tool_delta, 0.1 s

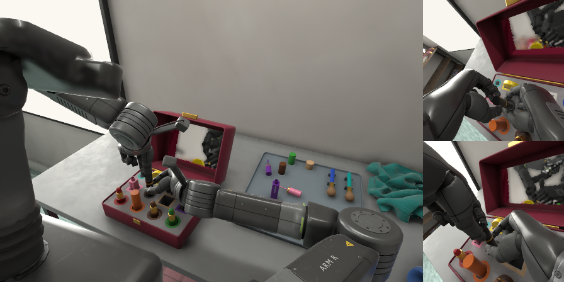R -167 484 536, -83 53 17, 20 0 98, 6, tips 15 31 124, 16 59 125, 6 45 63, -10 43 56, -22 41 51. L -173 433 537, 0 100 0, 37 0 -93, 13, tips 14 -27 125, 24 -58 126, 7 -54 126, -10 -40 66, -21 -39 60. Base. Camera 559, 0 53 85, 100 0 0

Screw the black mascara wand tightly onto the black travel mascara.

R500500500500500500494t500516495i502486495m500500500r500499500l500500500 L499500500500500539487t501490498i500502499m499501498r500500499l500500500 B500500500
